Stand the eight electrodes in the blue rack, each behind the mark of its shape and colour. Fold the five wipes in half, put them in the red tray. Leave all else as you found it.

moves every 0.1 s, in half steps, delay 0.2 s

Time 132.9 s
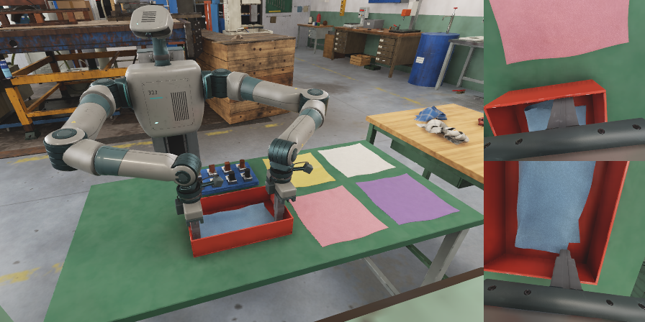C531 R464660398500600500529500404000e380582412 L530660420500600500529500404000e567582496

R507500488 L499500480
R505500488 L499500480
R505502488 L499500480
R505500488 L499500480
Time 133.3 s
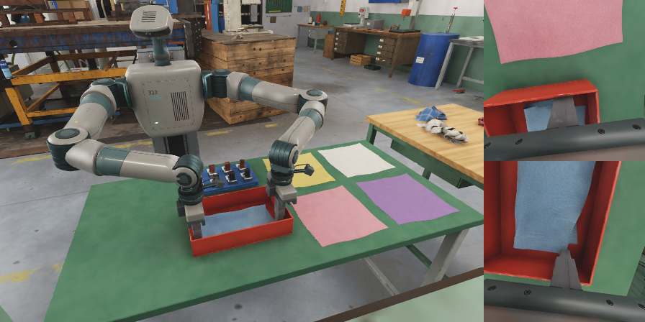C531 R466660396500600500529500404000e382582412 L530660416500600500529500404000e565583494

R507500488 L499500482
R507502488 L499502480
R507502488 L499500482
R505500490 L499500484
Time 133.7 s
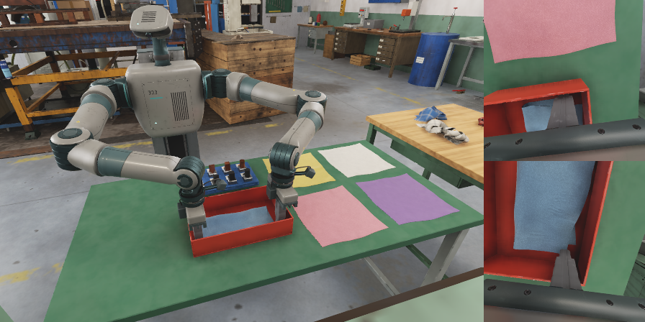C531 R467660393500600500529500404000e384583412 L530660413500600500529500404000e563583491

R504500492 L499502488
R502502494 L499502490
hold
hold
